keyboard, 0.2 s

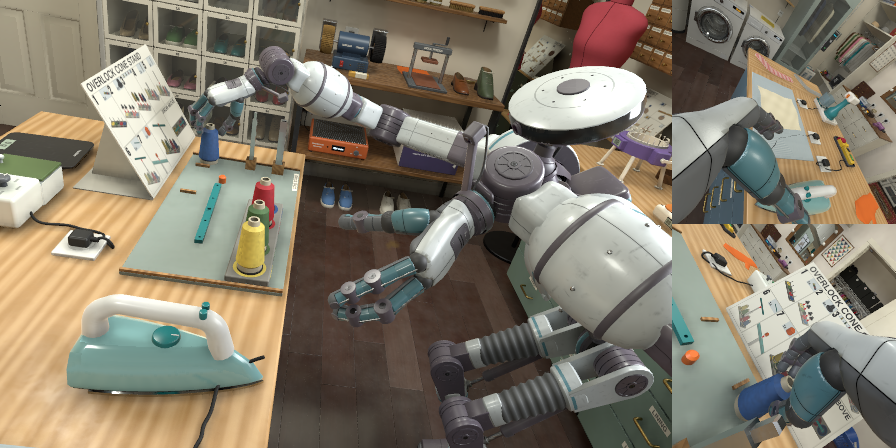R -260 532 1307, -32 94 11, -82 -22 -53, 48, tips 22 25 153, 33 93 155, 9 94 154. L 79 360 518, -89 43 13, 3 -22 97, 119, tips 21 14 152, 30 -130 154, 6 -130 154. Base. Camera 1523, 9 51 85, 98 -18 0

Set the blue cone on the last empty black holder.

R> f8 x18 thumb 0 5 0 index -1 -7 0 middle 0 -8 0
